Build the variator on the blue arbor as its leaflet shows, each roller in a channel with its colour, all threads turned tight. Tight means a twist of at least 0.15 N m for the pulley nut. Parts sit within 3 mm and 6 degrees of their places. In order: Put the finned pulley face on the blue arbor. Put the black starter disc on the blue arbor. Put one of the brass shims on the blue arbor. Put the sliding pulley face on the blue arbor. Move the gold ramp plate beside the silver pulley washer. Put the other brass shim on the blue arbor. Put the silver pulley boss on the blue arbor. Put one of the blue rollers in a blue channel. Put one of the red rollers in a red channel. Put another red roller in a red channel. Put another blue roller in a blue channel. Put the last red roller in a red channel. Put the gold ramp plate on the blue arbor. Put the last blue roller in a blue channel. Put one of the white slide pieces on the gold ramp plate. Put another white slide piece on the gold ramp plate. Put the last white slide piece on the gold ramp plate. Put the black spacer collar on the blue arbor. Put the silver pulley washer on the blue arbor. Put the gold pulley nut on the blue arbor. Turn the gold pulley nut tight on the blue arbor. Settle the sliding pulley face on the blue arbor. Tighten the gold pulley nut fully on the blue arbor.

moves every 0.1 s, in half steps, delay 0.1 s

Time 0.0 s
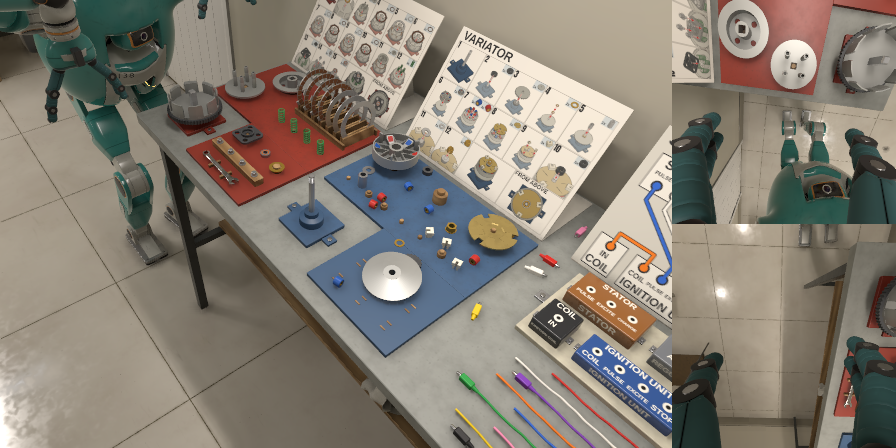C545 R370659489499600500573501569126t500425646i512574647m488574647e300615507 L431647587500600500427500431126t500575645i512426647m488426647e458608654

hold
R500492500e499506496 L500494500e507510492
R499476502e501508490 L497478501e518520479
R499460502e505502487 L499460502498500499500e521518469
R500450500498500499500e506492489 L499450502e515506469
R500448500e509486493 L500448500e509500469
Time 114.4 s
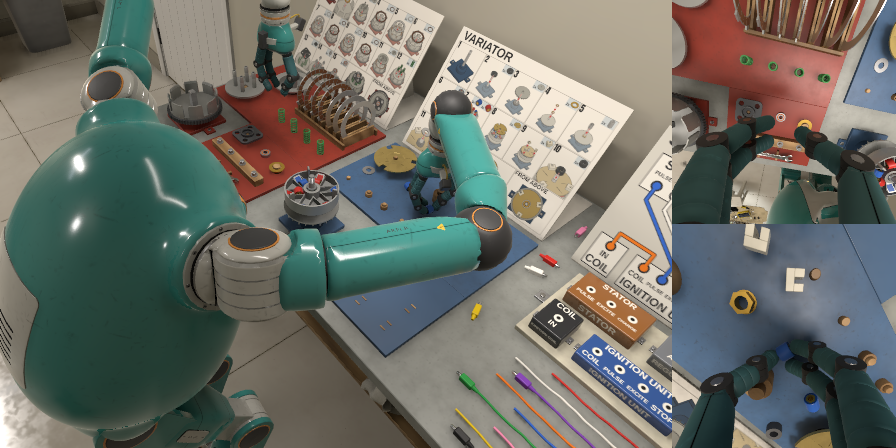C545 R552694456500600499400500493008t500486646i512514647m488508647e552641382 L468656508500600500574500433020t500520646i512482646m488482646e398606530

Rt500507497i500494498m500498498
R500498500t500507498
R500496500t500505498
R500484500499494502500
R498470499499484504500
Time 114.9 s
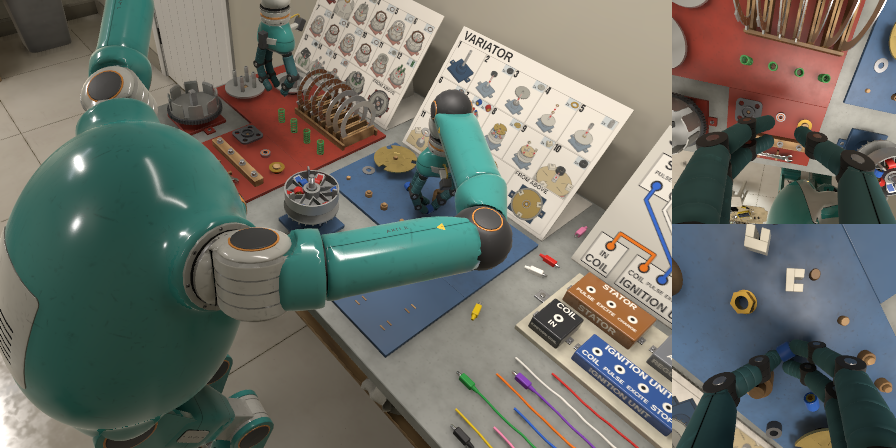C545 R552694456500600499400500492004t500489645i512514647m488505645e552641382 L468656508500600500574500433020t500520646i512482646m488482646e398606530

R482450496500464506500i500494499
R457432489499442508500
R432422483498428512500
R414422479497424514500e496444501
R403430475497424514500e492430506
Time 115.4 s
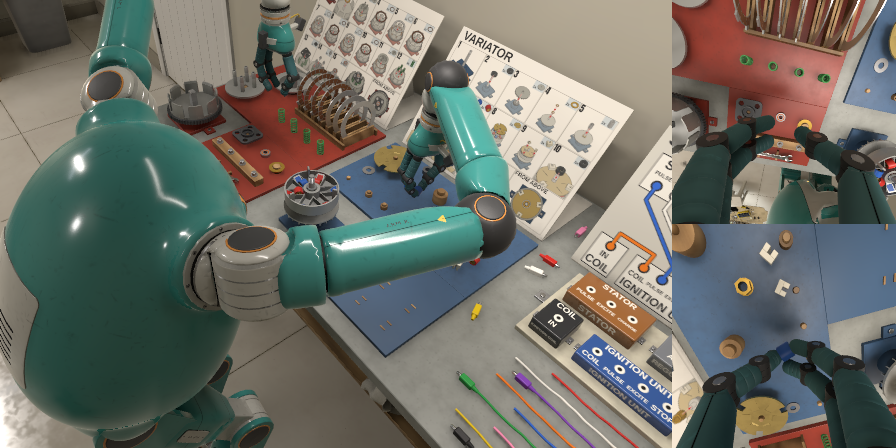C545 R541677453492600497415492448004t500489645i512514647m488505645e551635382 L468656508500600500574500433020t500520646i512482646m488482646e397606530

R393442472496424511500e489438507
R385456471495422513500e486448516
R381466472497422514500e485464526
R379474471497424514500e483482538
R379476471497424514500e476470545
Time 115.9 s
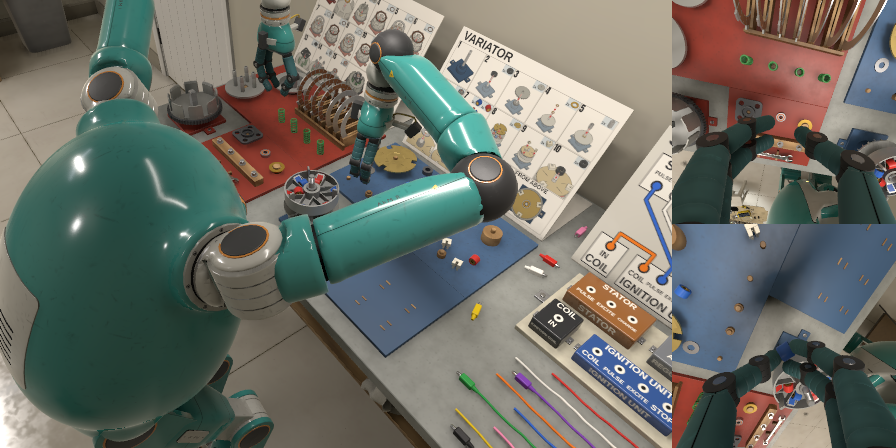C545 R511664445487598486472483406004t500489645i512514647m488505645e548620385 L468656508500600500574500433020t500520646i512482646m488482646e398606530

R387490472495424513500i500493497e475478548
R401516474495424515500e476506557
R429532484497424516500
R468546493497424514500e487526538
R494536500499442510500e491510520
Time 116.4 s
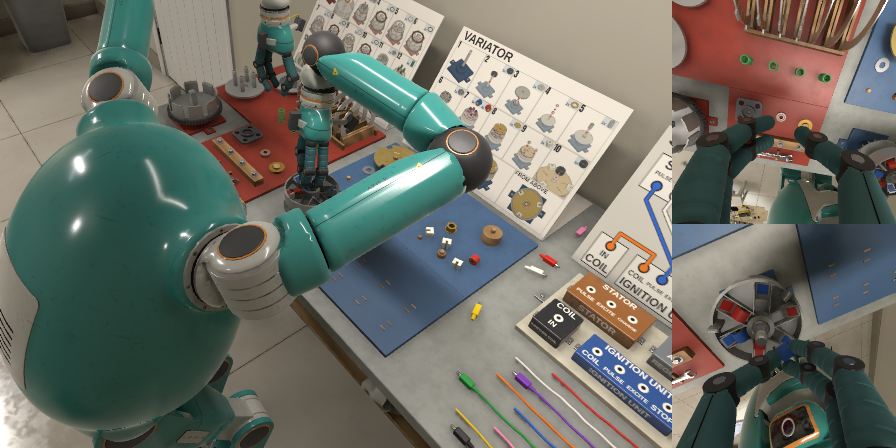C545 R486667439489596474543481412003t500489645i512513647m488505645e543619399 L468656508500600500574500433020t500520646i512482646m488482646e398606530

R500520500498472506500e498504506
hold
hold
hold
R499508502500496500500
R499514502501490498500
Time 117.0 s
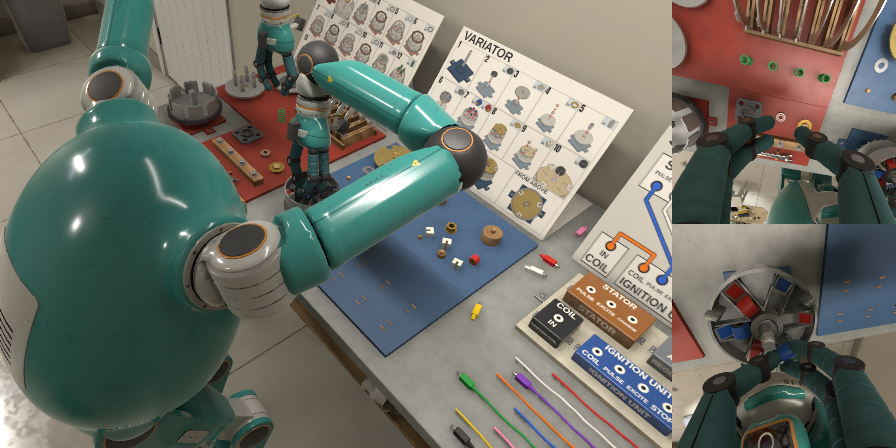C545 R486670439491595471560482422003t500489645i512513647m488505645e541620401 L468656508500600500574500433020t500520646i512482646m488482646e398606530

R499516502501490498500
R498512499t500503499
R498506499500498500500
R500502500
hold
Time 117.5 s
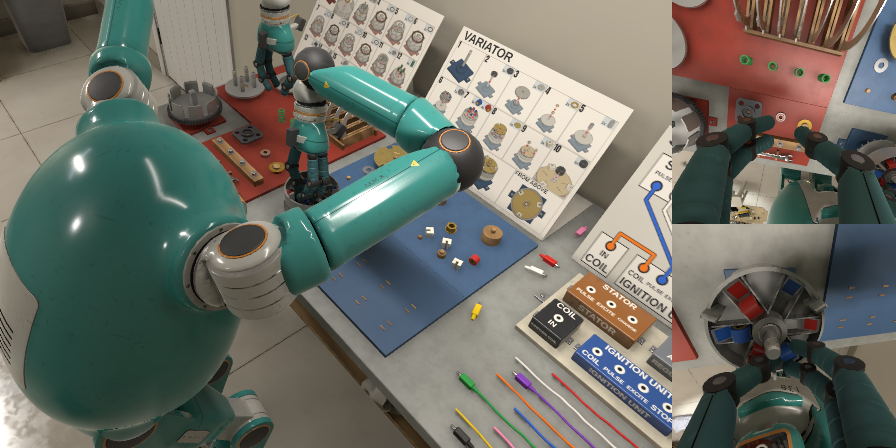C545 R486673439494595471565482426003t500489645i512513647m488505645e541622403 L468656508500600500574500433020t500520646i512482646m488482646e398606530

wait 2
Rt500501500i500496499
Rt500499500i500499500
Rt500498500i500502500m500502500
R499498502t500497500i500503500m500503500
R499480502t500495500i500504499m500505500
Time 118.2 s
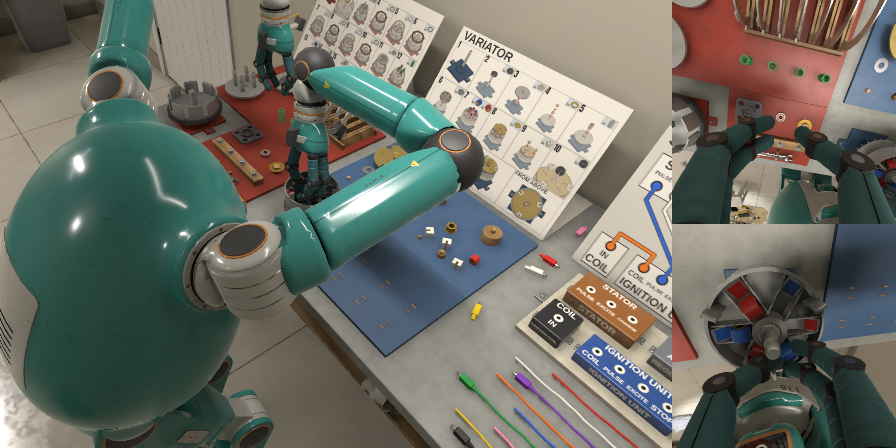C545 R486673439494596471565482426005t500489645i512515648m488506645e541622403 L468656508500600500574500433020t500520646i512482646m488482646e398606530

R504458499500504500500t500494500i500504499m500508500e496456488
R530444493500522500500t500495500i500501499m500508501e509440456
R560446485502544501500i500499500e524456426
R593470477502558501500m500504501
R615502472502562501500m500502501
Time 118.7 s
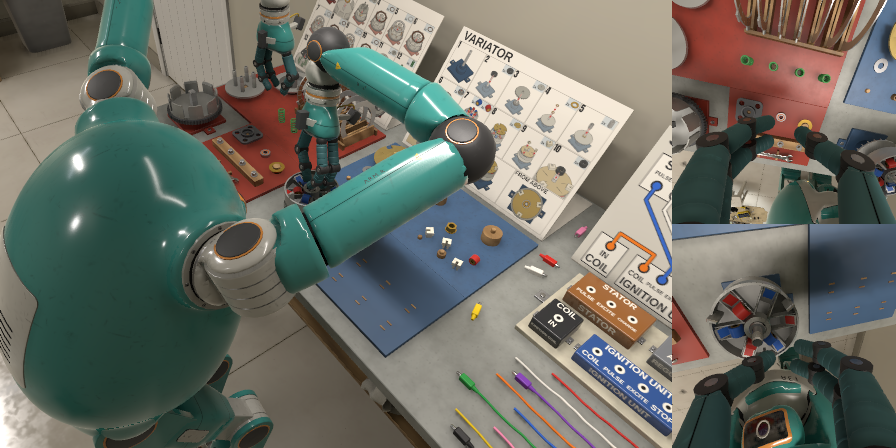C545 R492663438489596473551482416017t500482645i512518646m488514646e543613394 L468656509500600500574500433020t500520646i512482646m488482646e397605530

R626514472503564499500
R626518472503564499500
R624520471503564499500
R623522468503564499500
R622528470503564499500e501510422
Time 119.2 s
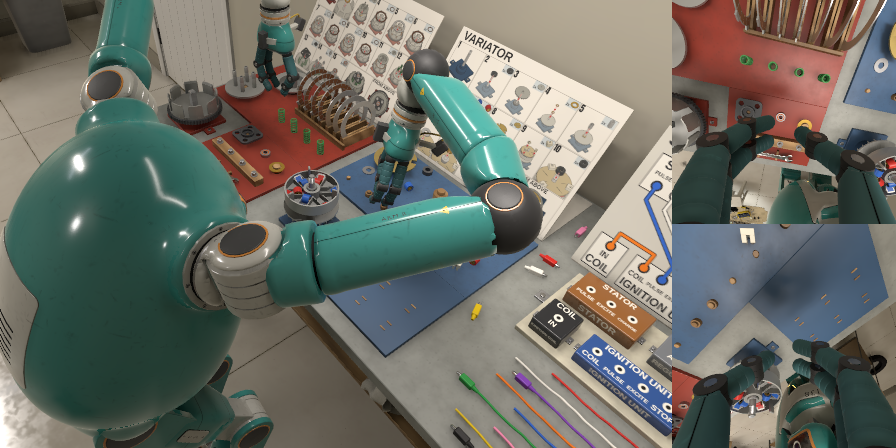C545 R524666430476596486495485401018t500482645i512517647m488516647e551617366 L468656508500600500574500433020t500520646i512482646m488482646e397605530

R620536472503564499500
R614548471503562499500
R608560474503564499500
R597566476503564499500
R586564479503564499500
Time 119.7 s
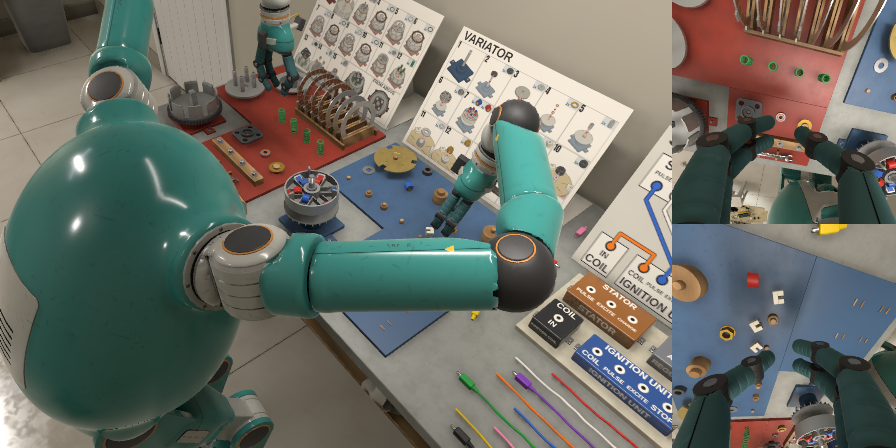C545 R555677423473596504440487421018t500482645i512517647m488516647e551622349 L468656508500600500574500433020t500520646i512482646m488482646e397606530

R565550482503564499500
R544536488503560499500 L500500500
R522518493503536499500
R507506498
R501500503500502500500
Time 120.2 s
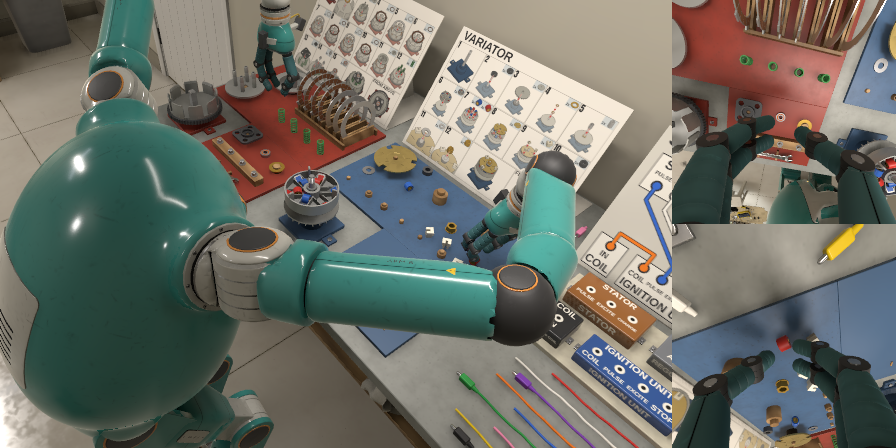C545 R571689419480596518409488461018t500482645i512517647m488516647e550626341 L468656508500600500574500433020t500520646i512482646m488482646e398606530

R499500502
hold
hold
R497508501
R495516502501498498500
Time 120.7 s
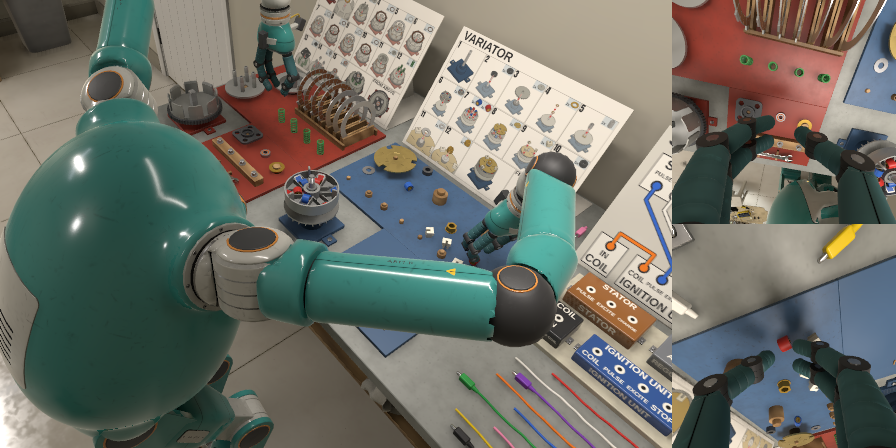C545 R571689419480596519408488462018t500482645i512517647m488516647e550626341 L468656508500600500574500433020t500520646i512482646m488482646e398606530

R495520502
R495518502
R495516502
R497512503
hold
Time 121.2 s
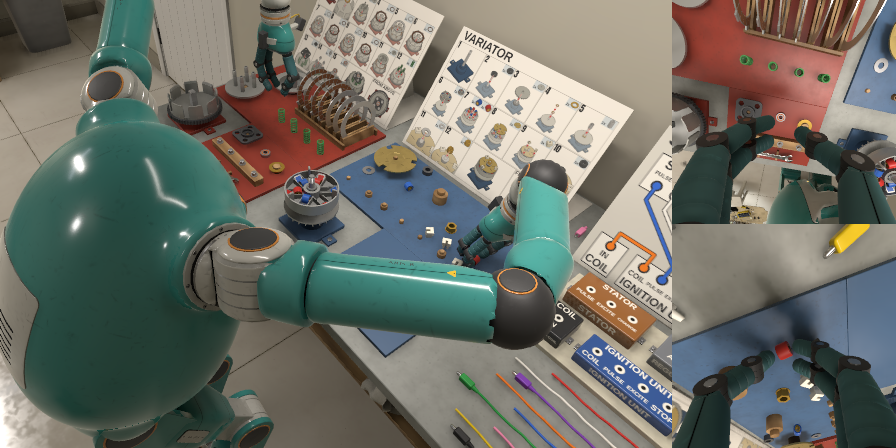C545 R570694420481596519408489462018t500482645i512517647m488516647e551628341 L468656508500600500574500433020t500520646i512482646m488482646e398606530

hold
hold
Rt500504501i500495500m500495500
R502500501
Rt500504500i500495500m500495500
Rt500506500i500494500m500495500
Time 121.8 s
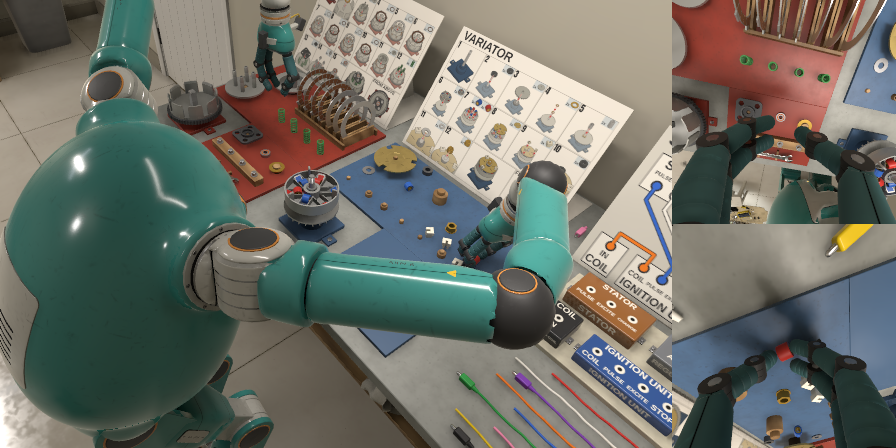C545 R570694420481596519408489461011t500485646i512513647m488513647e551628342 L468656508500600500574500433020t500520646i512482646m488482646e398606530

Rt500506500i500494500m500495500
Rt500501500i500499500m500495500
Rt500499499i500500499m500495500
Rt500505498i500494498m500499499
Rt500508497i500493497m500498498
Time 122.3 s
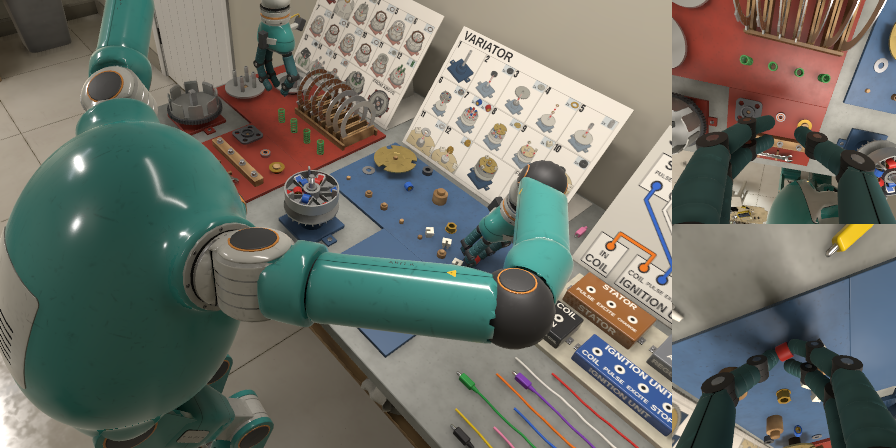C545 R570694420481596519408489461007t500486646i512513647m488506647e551628342 L468656508500600500574500433020t500520646i512482646m488482646e398606530

Ri500493498
R500498500
R500496500
R500486500500494500500i500492497
R498474499500484500500
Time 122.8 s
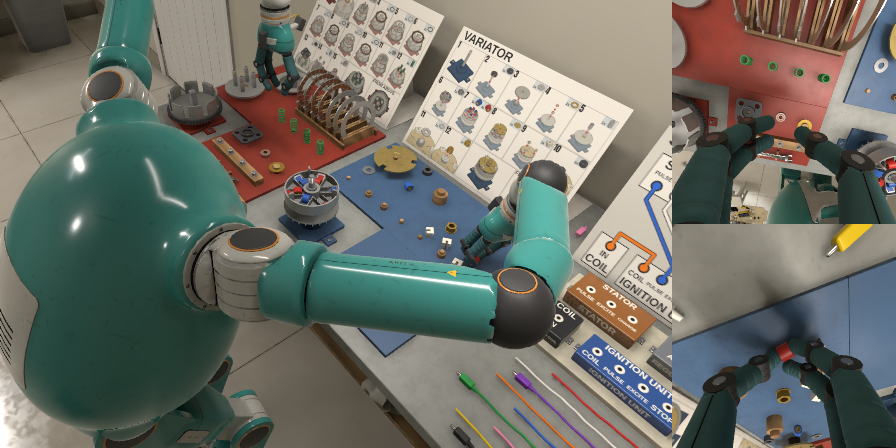C545 R570694420480596518409489461004t500488646i512513648m488505645e551628342 L468656508500600500574500433020t500520646i512482646m488482646e398606530

R485458506500464500500
R464444511497438501500
R444434516498420499500
R425434521500414500500
R416440524499412502500
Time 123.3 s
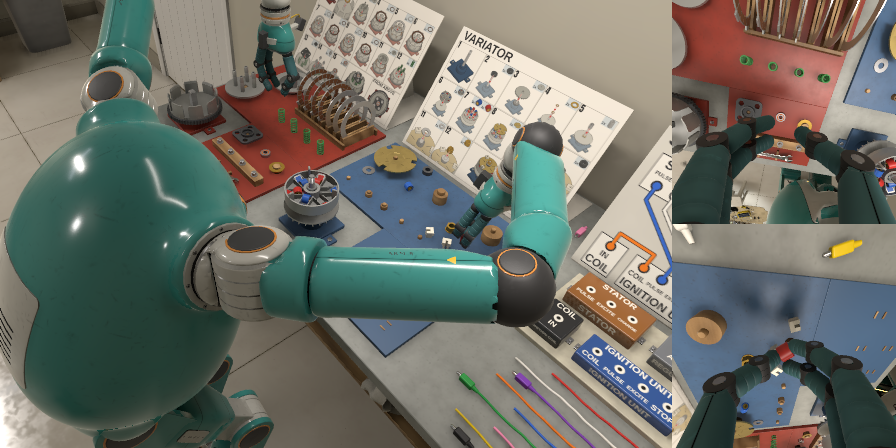C545 R561680422474596506439489421004t500488646i512513648m488505645e552625347 L468656508500600500574500433020t500520646i512482646m488482646e398606530

R411446524497412501500e503476558
R406454527497414501500
R400464527499414502500
R398472526499414502500
R396476525499414502500e490478577
